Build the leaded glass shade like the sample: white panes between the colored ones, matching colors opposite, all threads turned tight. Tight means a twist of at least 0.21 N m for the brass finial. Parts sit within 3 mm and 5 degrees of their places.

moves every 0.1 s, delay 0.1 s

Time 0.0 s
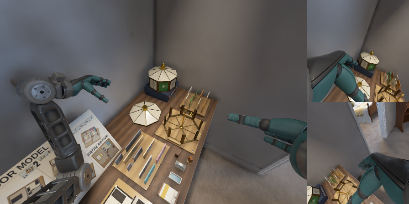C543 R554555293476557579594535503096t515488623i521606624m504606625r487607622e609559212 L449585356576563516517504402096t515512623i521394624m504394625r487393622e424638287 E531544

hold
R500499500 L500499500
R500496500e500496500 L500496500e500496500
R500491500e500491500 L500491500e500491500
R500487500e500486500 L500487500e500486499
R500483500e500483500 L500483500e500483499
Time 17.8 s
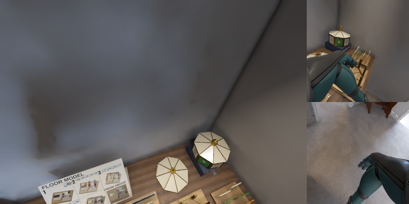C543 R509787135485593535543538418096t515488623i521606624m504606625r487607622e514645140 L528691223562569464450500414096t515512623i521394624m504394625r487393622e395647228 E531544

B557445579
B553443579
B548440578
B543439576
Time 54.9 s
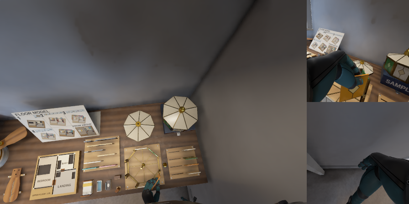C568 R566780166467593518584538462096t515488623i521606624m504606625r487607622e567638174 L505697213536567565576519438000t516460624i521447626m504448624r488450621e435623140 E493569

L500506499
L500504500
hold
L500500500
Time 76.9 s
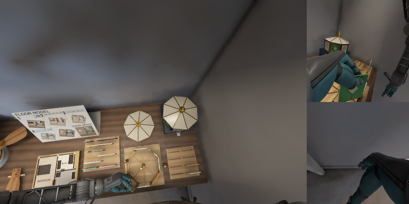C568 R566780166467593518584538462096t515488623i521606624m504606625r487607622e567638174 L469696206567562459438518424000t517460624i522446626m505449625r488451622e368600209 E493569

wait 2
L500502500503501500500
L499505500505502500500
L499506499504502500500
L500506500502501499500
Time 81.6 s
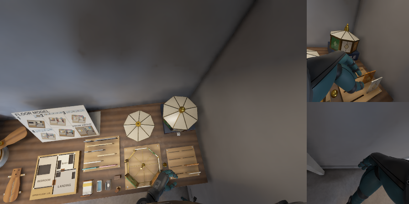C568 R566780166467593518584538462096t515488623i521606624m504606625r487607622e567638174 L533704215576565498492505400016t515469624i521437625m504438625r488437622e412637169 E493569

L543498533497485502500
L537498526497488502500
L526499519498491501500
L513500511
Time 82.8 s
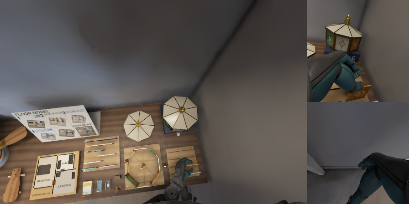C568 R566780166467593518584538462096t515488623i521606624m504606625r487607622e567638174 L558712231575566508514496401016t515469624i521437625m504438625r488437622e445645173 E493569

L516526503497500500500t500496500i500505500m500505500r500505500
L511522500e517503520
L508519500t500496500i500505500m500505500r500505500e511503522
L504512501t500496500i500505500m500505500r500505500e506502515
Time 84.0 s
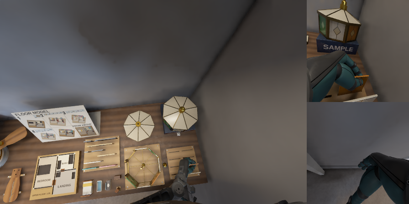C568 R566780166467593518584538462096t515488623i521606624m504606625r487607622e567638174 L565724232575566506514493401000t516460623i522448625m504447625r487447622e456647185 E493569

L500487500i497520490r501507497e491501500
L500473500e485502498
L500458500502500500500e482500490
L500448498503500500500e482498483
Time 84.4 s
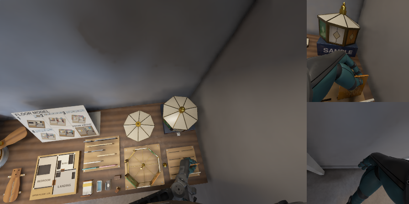C568 R566780166467593518584538462096t515488623i521606624m504606625r487607622e567638174 L565717232575566506514493401000t516460623i522447625m503448625r487449621e453647185 E493569

L498442499504499500500e483498482
L492443502505498501500e482497484
L475457503505495501500
L458474505504492501500
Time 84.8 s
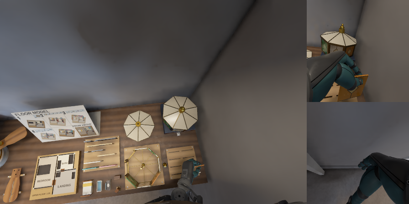C568 R566780166467593518584538462096t515488623i521606624m504606625r487607622e567638174 L563694232574566511516499401000t516460623i522447625m503448625r488450621e446646178 E493569

L446489506504489501500e464491479
L443497507504488501500e465489479
L442501506503487501500e465489483
L441502508503487501500
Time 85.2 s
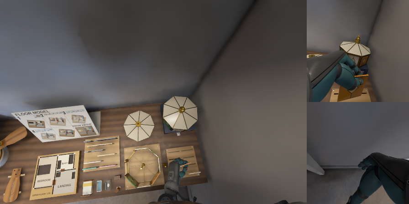C568 R566780166467593518584538462096t515488623i521606624m504606625r487607622e567638174 L541690235570567525530504405000t516460623i522447625m503448625r488450621e432643170 E493569

L441501508503487501500
L442502507503488502500t503467482i497522489
L443502507503488502500
L442502507503487502500
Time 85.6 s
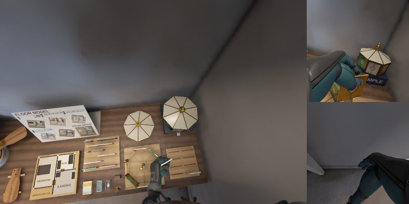C568 R566780166467593518584538462096t515488623i521606624m504606625r487607622e567638173 L517691238563567539546509412000t516460623i522447625m503448624r488450621e418638166 E493569

L442501507503487501500
L443501507503487501500e471484500
L443501508504488502500
L443501508504488502500
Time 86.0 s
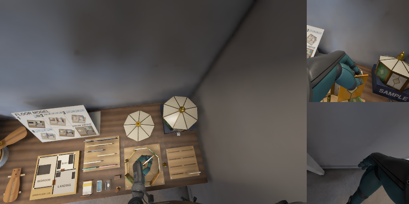C568 R566780166467593518584538462096t515488623i521606624m504606625r487607622e567638174 L493691241554566553561513422000t516460623i522447625m503448624r488450621e406631164 E493569

L442502507503488502500
L445503507503488501500
L457507506502490501500
L472511504501493501500
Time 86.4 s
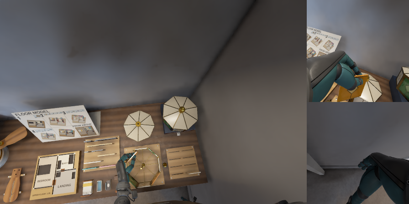C568 R566780166467593518584538462096t515488623i521606624m504606625r487607622e567638174 L469692244543564564572518433000t516460623i522447625m503448624r488450621e396624164 E493569

L487509502
hold
L500500500
hold
hold
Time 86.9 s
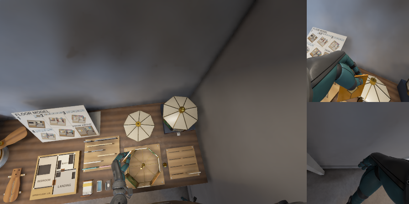C568 R566780166467593518584538462096t515488623i521606624m504606625r487607622e567638174 L464695245540564566575519436000t516460623i522447625m503448624r488450621e394623164 E493569

hold
L499505501499499499500
L499509502498499498500
L499510502
L500508501
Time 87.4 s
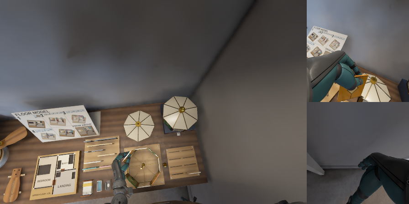C568 R566780166467593518584538462096t515488623i521606624m504606625r487607622e567638174 L464697245540564565576517437000t516460623i522447625m503448624r488450621e395624164 E493569

L500507500t502467482i498523488
L500506500
hold
hold
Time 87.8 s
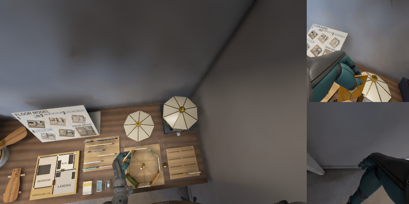C568 R566780166467593518584538462096t515488623i521606624m504606625r487607622e567638174 L464700246541564565576516437000t516460623i520446625m503448624r488450621e396625165 E493569

hold
L500512499
L500524499
L500532500e512514508
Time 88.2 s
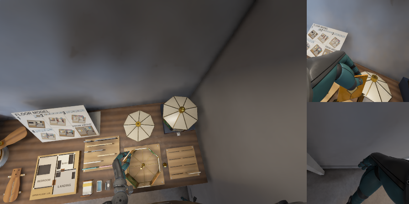C568 R566780166467593518584538462096t515488623i521606624m504606625r487607622e567638174 L464701246541564565576516437000t515460623i520446625m503448624r488450621e397626165 E493569

L500533500e512514510
L500533500
L500531499
L500523500
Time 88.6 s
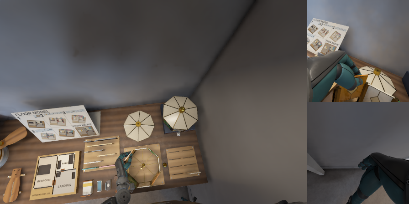C568 R566780166467593518584538462096t515488623i521606624m504606625r487607622e567638174 L464715245541564565576516437000t515460623i520446625m503448624r488450621e402631168 E493569

L500515500t501475488i500518492m502507497r500503499
L500507500t500491497i500506498m501502499r500501500
Lt500501500i501499500m500499500r500499500
Lt500503500i502497500m499497500r500497500
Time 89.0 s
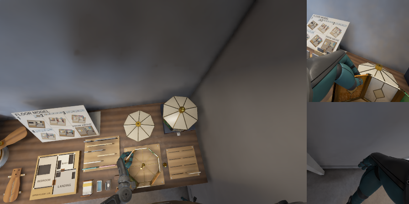C568 R566780166467593518584538462096t515488623i521606624m504606625r487607622e567638174 L464721246541564565576517437000t516460623i517446625m504448625r487450621e406634170 E493569

Lt499505500i501495500m499495500r500495500
Lt499509500i501492500m500490500r501491499
Lt499507500m500492500r500491500
Lt500504501i501496500r500492500
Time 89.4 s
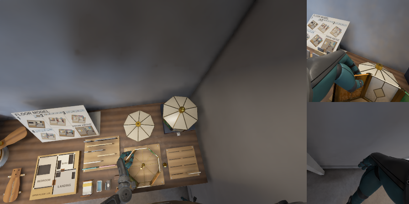C568 R566780166467593518584538462096t515488623i521606624m504606625r487607622e567638174 L464722246541564565576516437009t515466624i520441625m503442625r487445621e406634170 E493569

Lt500500501m501499501
hold
Lm501500500
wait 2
L500487500
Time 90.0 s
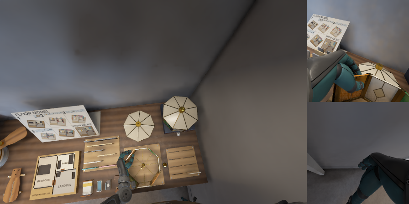C568 R566780166467593518584538462096t515488623i521606624m504606625r487607622e567638174 L464722246541564565576516437016t515469625i521437625m504438625r487437621e406634170 E493569

L501473500
L503462498500501500500
L509460497500503500500
L522462493499506499500
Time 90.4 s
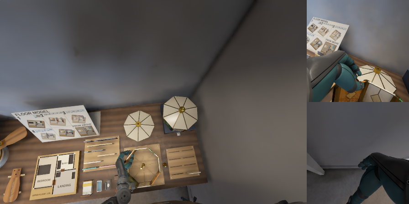C568 R566780166467593518584538462096t515488623i521606624m504606625r487607622e567638174 L464713245541565565575516436016t515469625i521437625m504437625r487437621e402630167 E493569

L535467490499508499500e495494496
L544471486498510499500
L546475487498511499500
L548481485498512498500
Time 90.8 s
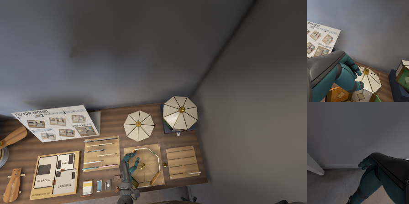C568 R566780166467593518584538462096t515488623i521606624m504606625r487607622e567638174 L477699241548565559568514429016t515469625i521437625m504437625r487437621e399627164 E493569

L550488484498512498500
L552495484498513498500
L552500485498513498500
L551505485498513499500e523515504
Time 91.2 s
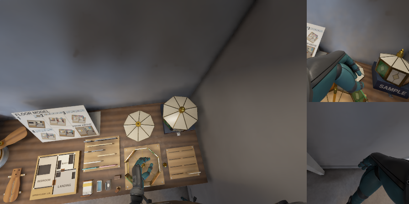C568 R566780166467593518584538462096t515488623i521606624m504606625r487607622e567638174 L498693235558566548556510418016t515469625i521437625m504437625r487437621e405630162 E493569

L551508484497512499500e525515505
L551510484497512499500
L551511485497512498500
L551511485497513498500
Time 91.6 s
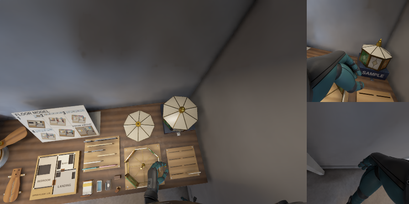C568 R566780166467593518584538462096t515488623i521606624m504606625r487607622e567638174 L519696228566566535541507409016t515469625i521437625m504437625r487437621e416636164 E493569

L551510485497513499500
L550510485497512499500
L548510485497512499500
L540508488498510499500e525509510
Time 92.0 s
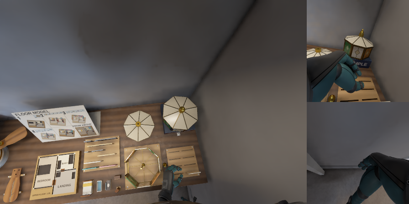C568 R566780166467593518584538462096t515488623i521606624m504606625r487607622e567638174 L540700222572566520525502403016t515469625i521437625m504437625r487437621e428641166 E493569

L529506492499507499500
L515503495499504500500
hold
L500501500
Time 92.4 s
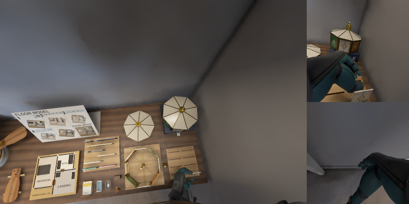C568 R566780166467593518584538462096t515488623i521606624m504606625r487607622e567638173 L553703218575566511514500401016t515469625i521437625m504437625r487437621e437643169 E493569

L499501501
L501502501
L507510502499500499500
L514520504498500499500
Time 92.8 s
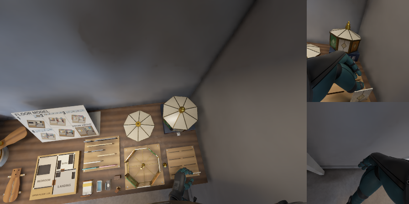C568 R566780166467593518584538462096t515488623i521606624m504606625r487607622e567638173 L553703218574566510514500401016t515469625i521437625m504437625r487437621e437643169 E493569

L521529506497500499500
L524533505497500500500
L521531504497500500500
L516526502t500494500i500505500m500504500r500504501
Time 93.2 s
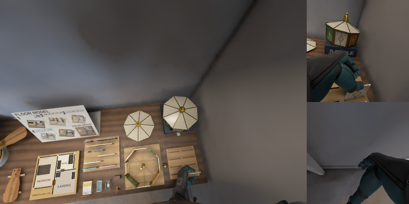C568 R566780166467593518584538462096t515488623i521606624m504606625r487607622e567638173 L561713220575565508514496401016t515469625i521437625m504437625r487437621e447645175 E493569

L510522501499500500500e519502517
L507519500499500500500t500494500i500506500m500504500r500504500e515502518
L504512500t500494500i500506500m500505500r500506500e509501513
Lt500495500i500506500r500506500
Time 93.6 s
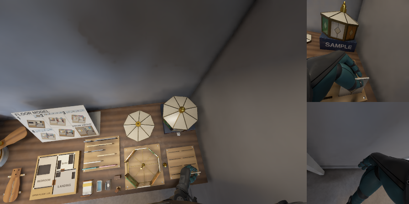C568 R566780166467593518584538462096t515488623i521606624m504606625r487607622e567638173 L566723220576565507514495401007t515463625i521442626m504441625r487441622e456646182 E493569

Lt500495500i500506500m500505500r500505500
Lt500499499i500501499m500505500r500505500
Lt500496499i500503499m500501500r500501499
L500500500t501482493i499510496m500503498r501503499
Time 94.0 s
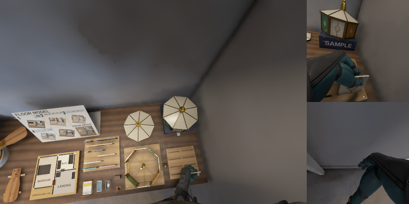C568 R566780166467593518584538462096t515488623i521606624m504606625r487607622e567638174 L566724220576565507514494401001t515462626i521446626m504446626r487446622e456646183 E493569

Lt503468485i499517493m500506496r501505498
Lt505460478i498523489m501510494r501506497
L500498500t505462479r501506497
L500487500r501506497e492501498
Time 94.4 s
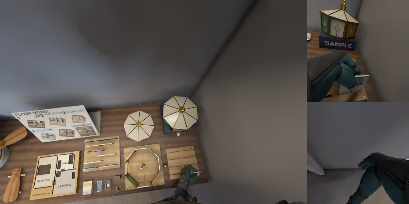C568 R566780166467593518584538462096t515488623i521606624m504606625r487607622e567638174 L566724220576565507514494401000t516460625i524447626m504446625r488447622e456646183 E493569

L500474500i497523488e486500492
L500459499501500500500e482499484
L500449499503500500500e481497480
L498443500504501500500e480496481
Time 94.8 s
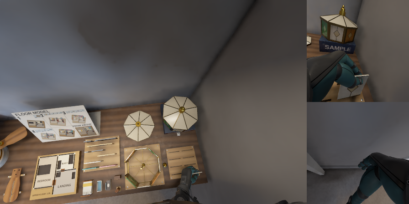C568 R566780166467593518584538462096t515488623i521606624m504606625r487607622e567638174 L566715220575565507514495401000t516459625i521446626m505447624r488448621e452646180 E493569

L493444500504503500500e477496484
L479457499503509500500e462498494
L464473498503514499500e445500507
L454489498503518498500
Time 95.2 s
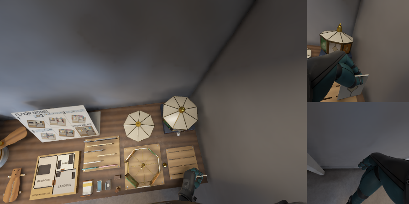C568 R566780166467593518584538462096t515488623i521606624m504606625r487607622e567638174 L563694220576565506508499400000t516459624i521446626m505447624r488448621e441645174 E493569

L453497498503520497500
L453500498502520498500e437490538
L453501498502520498500e441485542
L453501498502520498500
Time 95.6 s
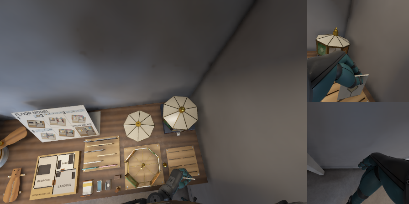C568 R566780166467593518584538462096t515488623i521606624m504606625r487607622e567638173 L544691218576563488482503402000t516459624i521446626m505447624r488448621e415643184 E493569

L453502497502520498500i498525488r500503499
L453501497501520498500
L454501497501520498500
L454501498502520498500
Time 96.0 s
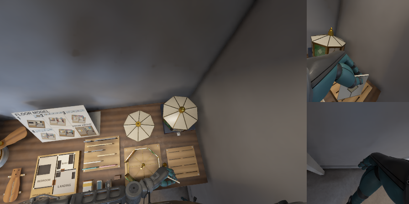C568 R566780166467593518584538462096t515488623i521606624m504606625r487607622e567638174 L525691216572562469455507411000t516459624i521446626m505447624r488448621e394634199 E493569

L454501497502520498500
L454502497502521498500
L454501499501521498500
L454501501501520499500
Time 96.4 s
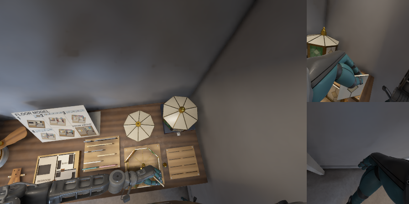C568 R566780166467593518584538462096t515488623i521606624m504606625r487607622e567638174 L506692213562562452432511427000t516459624i521446626m505447624r487448621e382621211 E493569

L455501503502520499500
L455501506502520498500
L455501509502521498500
L455501512501521498500
